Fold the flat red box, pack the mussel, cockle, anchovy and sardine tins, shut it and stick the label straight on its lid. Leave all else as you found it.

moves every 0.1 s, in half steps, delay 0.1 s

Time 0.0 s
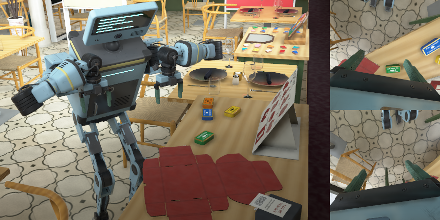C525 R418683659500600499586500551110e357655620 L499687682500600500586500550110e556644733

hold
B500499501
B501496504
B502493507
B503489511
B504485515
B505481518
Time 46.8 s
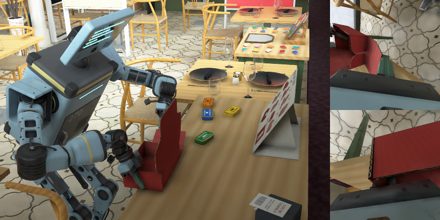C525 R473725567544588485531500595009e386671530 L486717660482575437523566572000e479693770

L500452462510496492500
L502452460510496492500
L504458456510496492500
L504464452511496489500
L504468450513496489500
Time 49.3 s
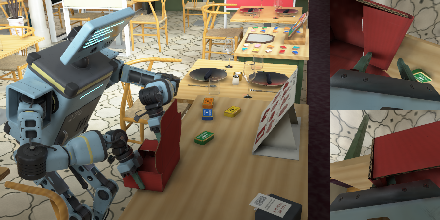C525 R473725567544588485531500595009e386671530 L494711618527594479530513595065e500675702

L519552487503498478490
L522552497511498477500
L518552499513500479490
L512532503509500486500e498500490
L506514506502500494483
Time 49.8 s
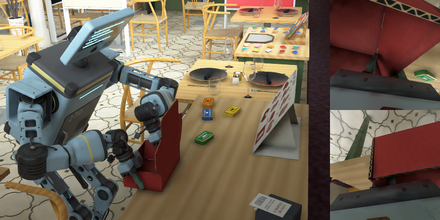C525 R472725567543589485532501595009e386671530 L498723616545588485531500595039e497679698

L507500514
L507496520500500500490
L507494518502498500490
L507492512504498500490
L504494508504498500491
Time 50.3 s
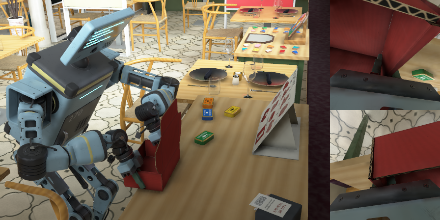C525 R473725567544588486531500595009e386671530 L499723620546587484531501595015e499679702

L504496504502498500493
L502498500502498500495
L502498500500498500495
L502500500500498500497
L502506498
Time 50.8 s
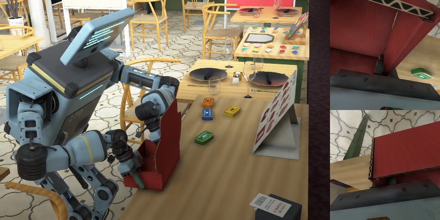C525 R473725567545588486531500595009e386671530 L500723620546587485531500595009e499679702

L502518496
L502534496
L502550498500498500509
L500552498
hold
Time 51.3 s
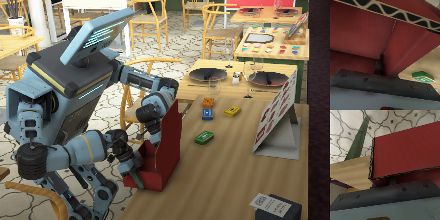C525 R472725567543589485532500595009e387671530 L499726620545588485531501595010e498681702

hold
R502500500500498498505 L502518498500498498504
R502498500500500500500 L502502500500500498500e502492500
R508492502 L508490502500500498500
R516484505 L516482505
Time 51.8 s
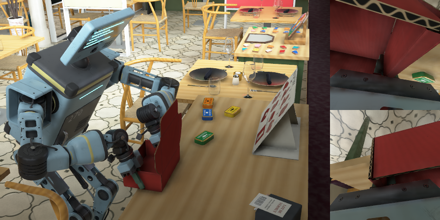C525 R472725567543589485532500595009e387671530 L500726620544588485531501595009e498680702

R533486516 L533484516
R549494526 L551494524
R557500529 L559500527
R559500529500500500500e561500527 L559500529
R557500529e559498529 L559498527
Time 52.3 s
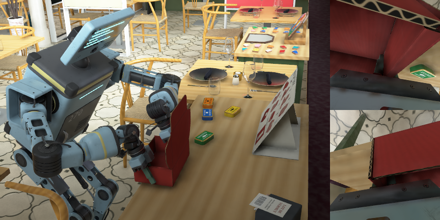C525 R484723573542589485532500595009e397671534 L511724625544588485532501595009e500678709

R557500529e558498531 L559498527
R557500529 L559500529
R555500527 L557502527
R539508518 L539510518
R520516509 L520516509
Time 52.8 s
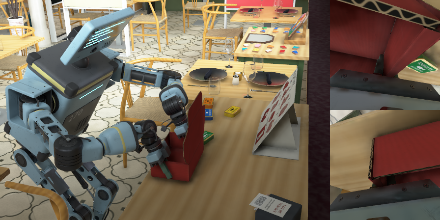C525 R500723580542589485533500595009e413671543 L527724633544588484532501595009e502676718

R506514504 L508512504
hold
hold
R500500500500500500500
hold
hold
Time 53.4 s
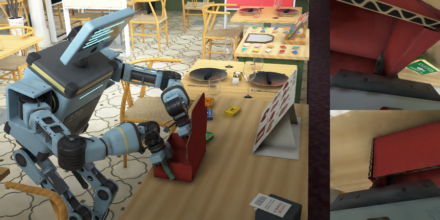C525 R501724581542590486532500595009e415672545 L528726633544589485532501595009e502677719

R500500500
R500500500500500500525 L502502500500500498525
hold
hold
L500504500
R496496500 L494494502
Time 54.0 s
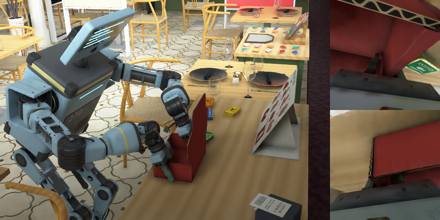C525 R501724581542590486532500595034e415672545 L529725633544588484532501595034e502677719

R488478505498500498500 L482472507
R476454509 L470442509
R465428512 L455412516
R463420512 L451400530502508502540e509450526
R471434511 L465408560506530504540
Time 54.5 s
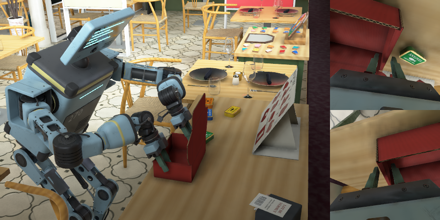C525 R495712583543589485532500595034e413668542 L521711636544588484533501594034e503673721

R480456509e494472492 L484430587510550506540
R490480504 L503462608512560507534
L518488619514560509500
R500502500 L528506623512554507500
L534514620510548506500
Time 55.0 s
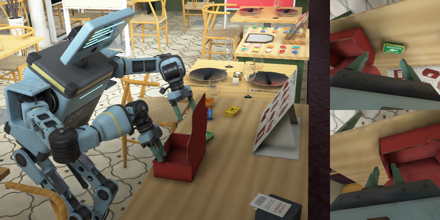C525 R491704584543589485532501595034e411663541 L520698663530592475573495568088e500664749

L538518620510542506500e447490603
L540522620510540506500
L540522618508540506500
L540524616508538504500
L542524618508536504500
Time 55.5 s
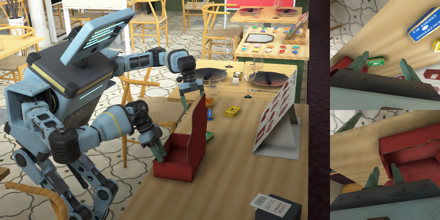C525 R491704584543589485532501595034e411663541 L531704696515595474594495534088e486662775

L542524618508536504500
L542522618508536504500
L542520618508536504500
L542518618508536504500
L540516620508534504500e498494502
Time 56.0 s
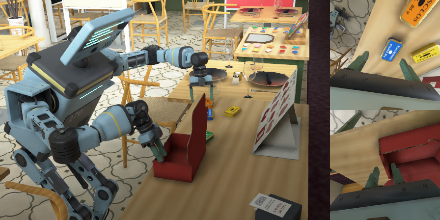C525 R491704584543589485532501595034e411663541 L543710729503597478600497501088e477662784

L540512620506528502500e500492500
L538506612506522502500
L528504589506516502500
L519502557504510500500
L509502524
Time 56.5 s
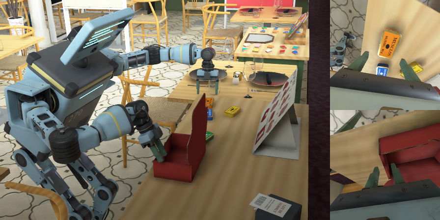C525 R491705584543589485532501595034e411663541 L552712758496598482598500480088e478661783

hold
L502500500
hold
hold
L502516498
L504534498
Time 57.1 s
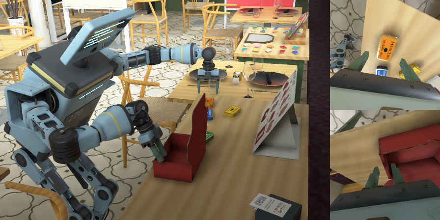C525 R491704584543589485532501595034e411663541 L553712759496598483598500479088e479661782

L504554500500498500500
L504562500
L502552498
L500532498
L500514500
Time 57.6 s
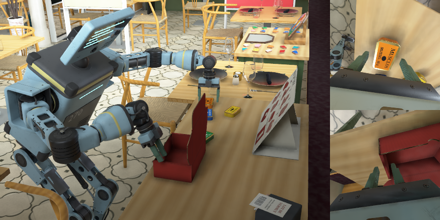C525 R491704584543589485532501595034e411663541 L554725759496598483598500479088e480665781

L500504502
hold
L500500500500500500463
hold
hold
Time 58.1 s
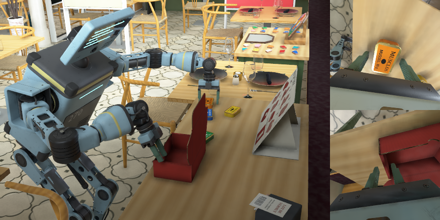C525 R491704584543589485532501595034e411663541 L554727759496598483598500479080e480666781

hold
hold
hold
L500500500500500500493
L500500500500500500504
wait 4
L500474500
L498444494500498500500
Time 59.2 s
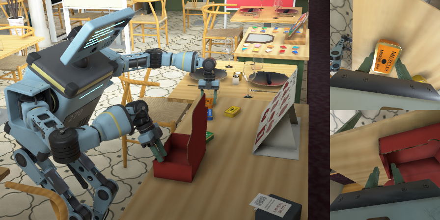C525 R491704584543589485532501595034e411663541 L553727759496598483598501479057e480666781

L487422471500494500500
L475416441500488500500
L466422420500482500500
L459432406500478500500e498484504
L459442398500472500500e504484498
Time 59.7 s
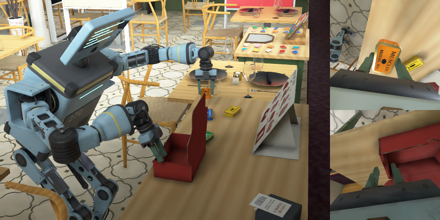C525 R491704584543589485532501595034e411663541 L548706745499599483600500490057e477661784

L459450396498468502500
L459458392498464502500
L458462388498462500500
L460470386500462500500
L460476386500462500500e540496454
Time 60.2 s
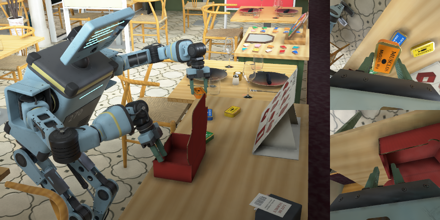C525 R491704584543589485532501595034e411663541 L536694716505598483597499523057e481659780

L462484386498462502500e542494448
L464490384498462502500e547498434
L464498382500462500500e548500424
L466502382500462500500
L468506383500464500500
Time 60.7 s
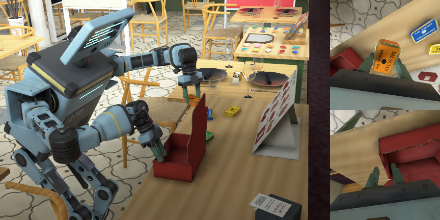C525 R491705584542589485532501595034e411663541 L526691683510599486583500556057e494658763

L470510383498464500500
L472514383498462500500
L474518383500462500500e523498391
L474520381500464500500e515496387
L476520381498464498500
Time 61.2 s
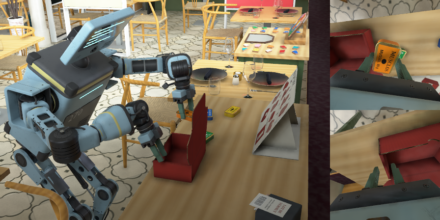C525 R491704584543589485532501595034e411663541 L518695651514599490559500581057e503659734

L478524383500466498500
L481524389500470500500
L486520409498476500500
L491514434498482500500
L496508468
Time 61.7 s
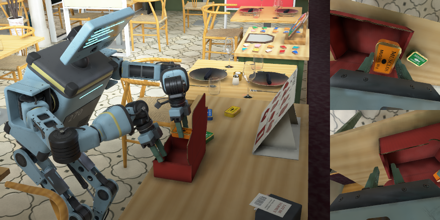C525 R491705584543589485532501595034e411663541 L513701622516599494534500594057e502660703

L500502492
hold
hold
L504518498e500504500
L508542498500498500500e500514500
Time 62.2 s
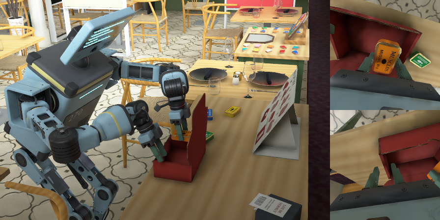C525 R491704584543589485532501595034e411663541 L512702619516599494532500595057e500661699

L508566498e498532502
L506580498e496542502
L502580498e496538502
L500570500
L500548500
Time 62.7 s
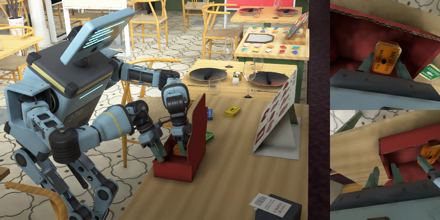C525 R491705584543589485532501595034e411663541 L514721619516599495531500595057e500669699

L500528500
L500512500
hold
hold
L500500500
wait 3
